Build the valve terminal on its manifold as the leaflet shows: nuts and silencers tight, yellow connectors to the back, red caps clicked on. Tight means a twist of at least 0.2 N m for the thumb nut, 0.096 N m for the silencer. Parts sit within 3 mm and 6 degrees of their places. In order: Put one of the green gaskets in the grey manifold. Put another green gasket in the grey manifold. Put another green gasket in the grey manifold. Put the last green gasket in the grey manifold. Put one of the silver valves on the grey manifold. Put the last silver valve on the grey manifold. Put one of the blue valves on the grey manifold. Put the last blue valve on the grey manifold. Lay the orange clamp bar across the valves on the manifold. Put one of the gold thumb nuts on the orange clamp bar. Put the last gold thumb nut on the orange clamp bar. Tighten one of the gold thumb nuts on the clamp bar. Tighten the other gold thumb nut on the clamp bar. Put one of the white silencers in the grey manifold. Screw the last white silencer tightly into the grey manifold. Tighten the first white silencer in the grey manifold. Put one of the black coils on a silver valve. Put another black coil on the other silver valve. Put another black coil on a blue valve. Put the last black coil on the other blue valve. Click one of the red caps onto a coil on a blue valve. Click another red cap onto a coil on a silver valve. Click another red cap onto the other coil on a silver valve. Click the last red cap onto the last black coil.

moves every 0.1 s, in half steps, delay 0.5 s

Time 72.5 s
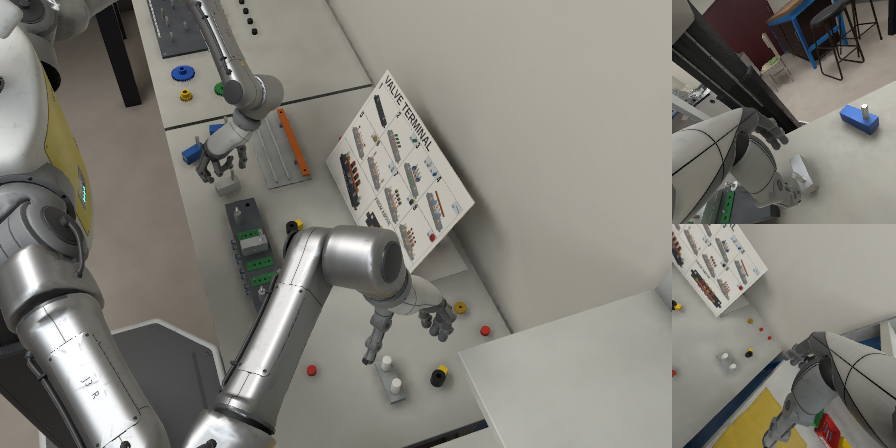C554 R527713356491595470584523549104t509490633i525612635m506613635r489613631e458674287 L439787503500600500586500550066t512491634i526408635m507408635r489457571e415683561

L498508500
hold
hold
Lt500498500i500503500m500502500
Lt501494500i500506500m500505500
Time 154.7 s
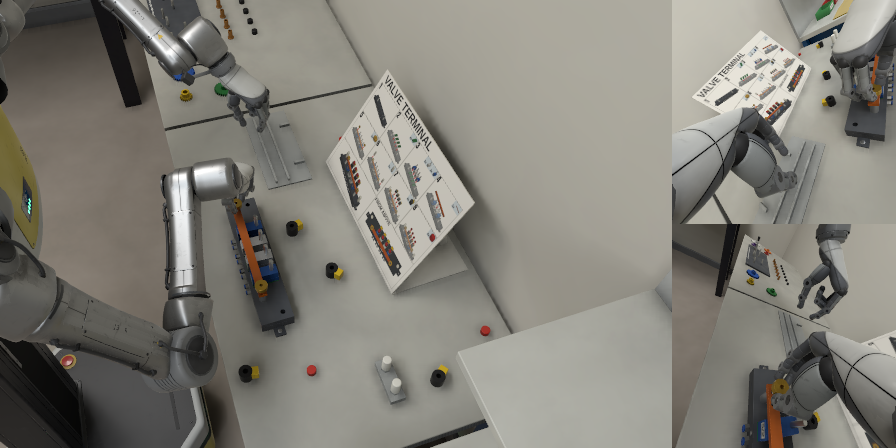C554 R449780473498600500520501598019t515532634i526566636m507567636r489546560e436752364 L455770524500600500407500537015t515471634i517427636m507453580r489457571e357684567

Rt500515495
Rt500515496
Rt500515496
Rt500514496
Rt500515496 Li499500500
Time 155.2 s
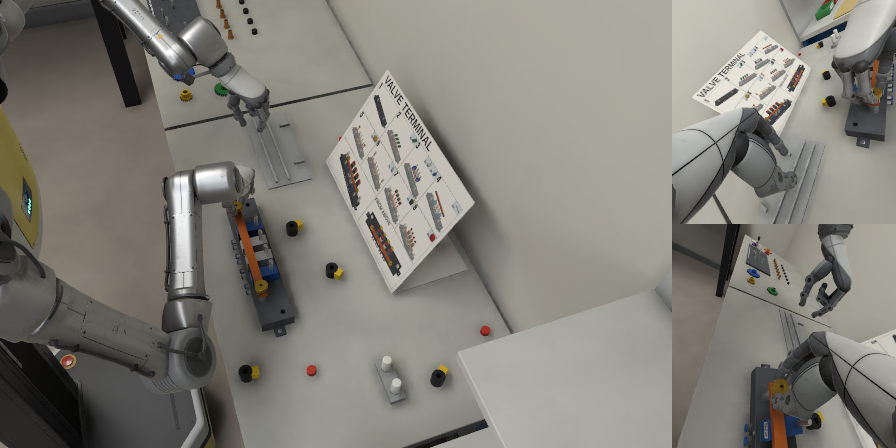C554 R449782473497600500520501598019t515532634i526566636m507567636r489546560e436752364 L455770524500600500407500537015t515471634i517427636m507453580r489457571e357684567

Rt500515496m500494498 Lt499504501i500495501m500500504
Rt500515496 Lt497516502i502483502m499496522
Rt499515496 Lt495529501i505471501m498472546
Rt499515496 Lt495532498i507469498m498449547
Rt499515496 Lt497522497i507480497m501442527
Rt499515496 Lm502466506
Rt499515496 Lm502483500
Rt499515496
Rt499511497i499494498m500495498 Lt500497500i500502500m500504500
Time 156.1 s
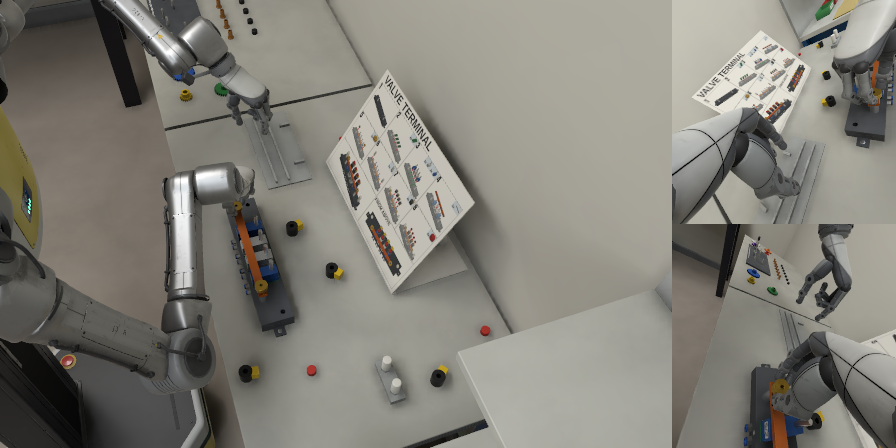C554 R449783473497600500520501598019t515531634i526566636m507567635r489546560e436753364 L455770524500600500407500537044t512488636i519408638m505447608r489457571e357684567

Rt500504499i500498499m500498499 Lt501493501i500506501m500510500
Rt500499500i500501500m500501500 Lt501491500i500508500m500511500
Lt502490500i500510500m500510500
Ri500501500m500501500 Lt502490500i500510500m500510500
R499498496t500499500i500501500m500501500 Lt502490500i500510500m500510500
